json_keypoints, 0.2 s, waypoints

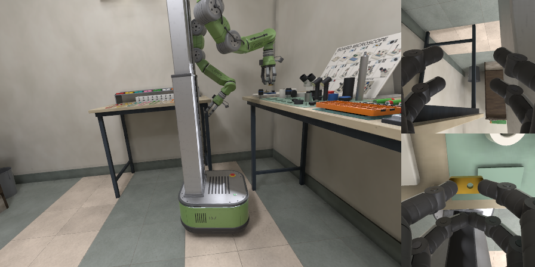R 379 38 919, 1 -1 -100, 17 -99 1, 19, tips 18 -18 147, 18 18 147, -18 6 143, -18 -6 143. L -11 204 733, -67 7 -74, -10 -99 0, 49, tips 18 33 147, 18 -33 146, -18 -33 146, -18 33 146. Base. Camera 87 -1176 943, -12 96 -26, 99 10 -8
{"right": {"points": [378.2, 40.0, 1039.3, 375.6, 57.8, 919.1, 382.2, 19.2, 919.6], "thumb": [18.3, -17.5, 146.5], "index": [18.4, 17.7, 146.8], "middle": [-18.4, 6.0, 143.0], "ring": [-18.4, -6.3, 142.9]}, "left": {"points": [68.9, 195.2, 822.3, -14.6, 169.4, 733.1, -7.4, 238.4, 733.3], "thumb": [18.4, 32.6, 146.7], "index": [18.4, -32.7, 146.5], "middle": [-18.4, -32.7, 146.5], "ring": [-18.4, 32.7, 146.5]}, "base": [0.0, 0.0, 0.000]}

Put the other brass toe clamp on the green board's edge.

{"right": {"points": [375.0, 103.1, 1051.2, 373.7, 115.4, 931.3, 377.8, 91.6, 931.2], "thumb": [18.3, -5.8, 142.1], "index": [18.4, 0.2, 139.6], "middle": [-18.4, 0.7, 140.8], "ring": [-18.4, -1.1, 140.8]}, "left": {"points": [68.9, 195.5, 822.2, -14.6, 169.3, 733.0, -7.3, 238.7, 733.1], "thumb": [18.4, 32.6, 146.8], "index": [18.4, -33.5, 146.7], "middle": [-18.4, -33.5, 146.7], "ring": [-18.4, 32.2, 146.7]}, "base": [0.1, 0.2, 0.000]}
